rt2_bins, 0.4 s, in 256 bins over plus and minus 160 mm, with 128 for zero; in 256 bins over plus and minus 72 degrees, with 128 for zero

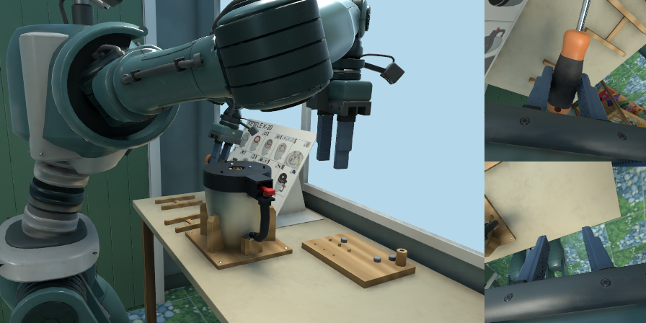R 350 -339 1081, 0 4 -100, -16 -99 -4, 44. L 435 308 932, -30 4 -95, -86 -45 25, 32. Base. Camera -63 -829 1207, 45 87 -21, 89 -46 1

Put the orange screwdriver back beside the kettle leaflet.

0 128 123 123 126 128 128 154 139 140 97 129 106 88 255 128 128 128
